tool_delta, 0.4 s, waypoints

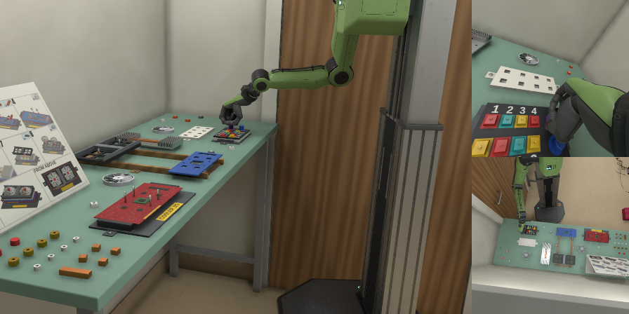R -14 425 1855, -13 99 -10, -74 -3 67, 0, tips 16 41 102, 20 52 104, 7 43 69, -10 40 61. Base. Camera 454, 1 28 96, 100 -3 0

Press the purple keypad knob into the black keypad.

R493500488504493502500t501500503i499498501m500500499r500500499 B500500501
